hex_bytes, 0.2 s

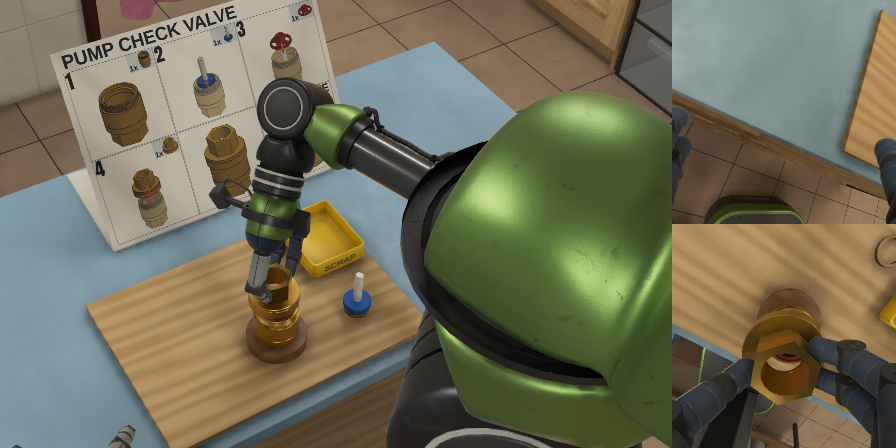R -38 984 860, 0 100 0, 36 0 93, 35, tips 0 -27 144, 12 25 146, -12 24 146. L -239 1028 582, -20 81 55, 59 -35 72, 126, tips 0 75 145, 12 -74 147, -12 -74 147. Camera 1128, 3 71 70, 100 -4 0

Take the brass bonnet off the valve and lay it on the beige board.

87D6347B27FF8027B9D80800800800800800800800800800800801800800800800000800800800800800800800800800
